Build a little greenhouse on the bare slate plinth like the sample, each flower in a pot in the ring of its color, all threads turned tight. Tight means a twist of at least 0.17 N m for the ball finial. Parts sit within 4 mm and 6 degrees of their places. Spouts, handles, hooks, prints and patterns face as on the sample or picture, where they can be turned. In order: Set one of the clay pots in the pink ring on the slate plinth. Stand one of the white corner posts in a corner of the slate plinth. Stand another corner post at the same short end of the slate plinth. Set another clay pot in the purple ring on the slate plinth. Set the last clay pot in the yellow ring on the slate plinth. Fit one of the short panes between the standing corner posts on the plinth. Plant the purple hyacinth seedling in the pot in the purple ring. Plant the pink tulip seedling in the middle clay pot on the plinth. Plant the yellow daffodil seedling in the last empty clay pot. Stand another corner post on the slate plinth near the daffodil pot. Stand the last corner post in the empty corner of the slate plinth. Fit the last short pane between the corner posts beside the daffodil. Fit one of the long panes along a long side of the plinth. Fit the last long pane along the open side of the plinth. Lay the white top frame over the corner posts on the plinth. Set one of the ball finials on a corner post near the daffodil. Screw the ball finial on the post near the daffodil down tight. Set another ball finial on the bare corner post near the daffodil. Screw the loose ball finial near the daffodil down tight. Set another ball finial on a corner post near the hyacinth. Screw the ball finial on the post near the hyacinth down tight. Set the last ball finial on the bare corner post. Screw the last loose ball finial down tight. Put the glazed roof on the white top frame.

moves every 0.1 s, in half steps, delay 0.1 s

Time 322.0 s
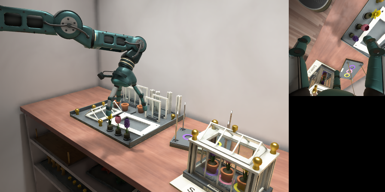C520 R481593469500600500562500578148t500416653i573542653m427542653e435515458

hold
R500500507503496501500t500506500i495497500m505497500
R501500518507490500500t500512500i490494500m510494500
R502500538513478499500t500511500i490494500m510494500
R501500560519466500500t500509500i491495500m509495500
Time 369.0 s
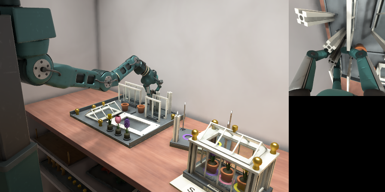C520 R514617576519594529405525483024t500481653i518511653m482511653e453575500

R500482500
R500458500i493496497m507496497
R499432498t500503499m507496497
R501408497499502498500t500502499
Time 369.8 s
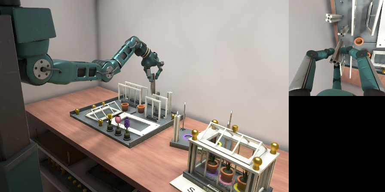C520 R514590575520594529404525484021t500484651i518510652m483510652e455565502

R522428456498518501500i492497497m508497497
R535454434499526503500i492497497m508497497
R545478416499534503500i493497497m507498498
R551490406498538504500i492497497m507498498
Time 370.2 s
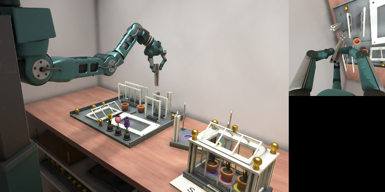C520 R520576565523594525403524498021t500484651i518510652m483510652e458558502

R551492403498538504500t500501500i492497497m508498497
R551490403497538502500i492497497m508498497
R552492405497540502500i492497497m508498497
R552492405498540504500i492497496m508498496
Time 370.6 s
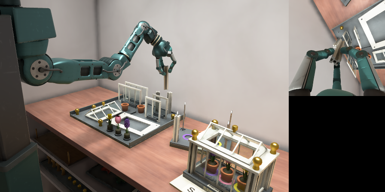C520 R531575544527595517406522525021t500484652i518510652m483510652e464561497

R551492403498538504500i492497496m508498496
R551492406497536502500i492497496m507498497
R547494413497536502500i492497497m507499498
R540498424497532502500i492497497m507499498
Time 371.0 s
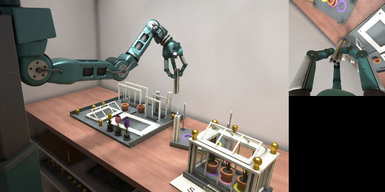C520 R542573524528596508416521550021t500484652i518510652m483510652e471560491

R533506438498526501500i492497496m508499497
R524510455498518501500i491497496m508498497
R516512472498512501500i491497497m508499497
R508508486500506500500i491498497m508499498
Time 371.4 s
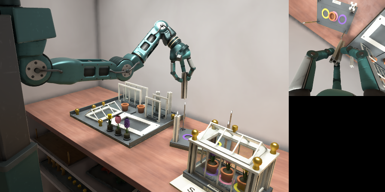C520 R548574512528596503425520563021t500484652i518510652m483510652e476559486

R503504493i491498497m508499497
Ri491498497m508499497
Rt500500499i491498497m508499497
Ri491498496m508499497
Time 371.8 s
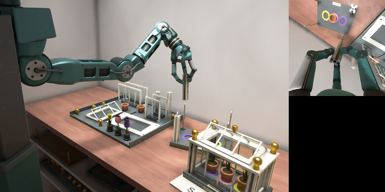C520 R549575511528596502426520564021t500484652i518510652m483510652e477559485

Ri491498496m508499497
Ri491498496m508499497
Ri491498496m508499497
Ri491498496m508499497
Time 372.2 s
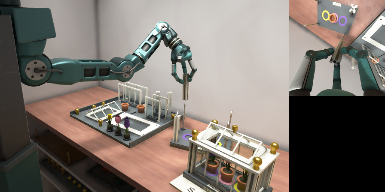C520 R549575511528596502426520564021t500483651i518510652m483510652e477559485

R500500500498498501500t500500501i491498496m508499497
R500500500497496502500i491498497m508499497
R503500501496490505500t500503499i493496497
R505502501495484508500
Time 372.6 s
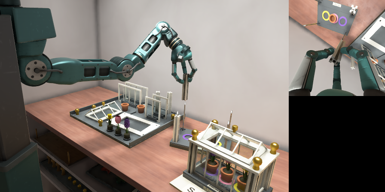C520 R549575511527596501425520562021t500483652i518510652m483510652e477559485

R507502500494480509500
R505502501492482507500
R504502500496484505500
R503504501498488504500
